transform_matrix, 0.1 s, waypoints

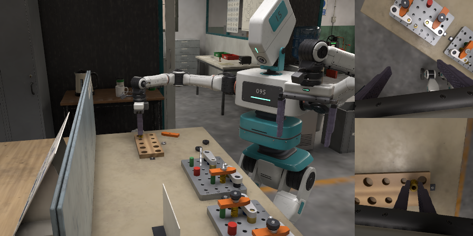R 438 -516 904, 0 0 -100, -67 -74 0, 21. L 499 360 1126, 0 0 -100, 17 -99 0, 128. Base. Camera 1407 741 1476, -67 -68 -30, -71 70 0
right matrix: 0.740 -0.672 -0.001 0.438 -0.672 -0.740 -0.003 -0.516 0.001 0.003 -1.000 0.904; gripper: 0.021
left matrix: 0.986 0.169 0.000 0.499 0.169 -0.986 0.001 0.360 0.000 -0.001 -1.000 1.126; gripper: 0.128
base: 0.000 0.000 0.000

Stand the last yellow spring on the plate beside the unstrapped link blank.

right matrix: 0.740 -0.672 -0.004 0.438 -0.672 -0.740 -0.008 -0.515 0.002 0.008 -1.000 0.915; gripper: 0.000
left matrix: 0.986 0.169 0.000 0.499 0.169 -0.986 0.000 0.360 0.000 0.000 -1.000 1.126
base: -0.001 0.000 -0.001
